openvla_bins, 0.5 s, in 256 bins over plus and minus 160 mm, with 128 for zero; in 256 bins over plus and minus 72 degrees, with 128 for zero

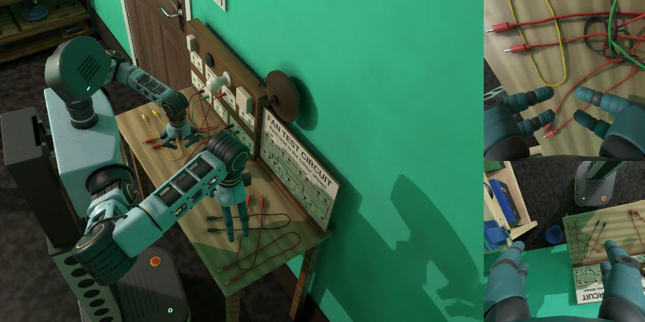R -32 122 1123, -2 64 77, -36 -72 59, 112, tips 19 -66 131, 19 66 131, -19 66 131, -19 -66 131. L -227 -58 1739, -3 59 81, 97 -16 15, 24, tips 19 20 109, 19 -20 109, -19 -20 109, -19 20 109. Base. Camera 1382, 2 -63 -77

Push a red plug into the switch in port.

128 129 128 128 128 128 255 128 128 128 128 128 128 128 128 128 128 128 128 126 186 121 130 155 159 56 128 128 128 128 128 128 128 128 128 128 128 128 128 128 128
